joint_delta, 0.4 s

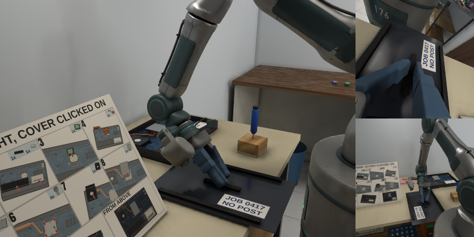R joints -14 50 107 16 71 -4, 355 145 28, -75 9 -66, -2 99 16, 12. Torso joints 161. Base. Camera 54 812 471, 51 -79 -35, -84 -54 -1

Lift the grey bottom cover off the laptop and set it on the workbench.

R501504499500498499488 B500500500
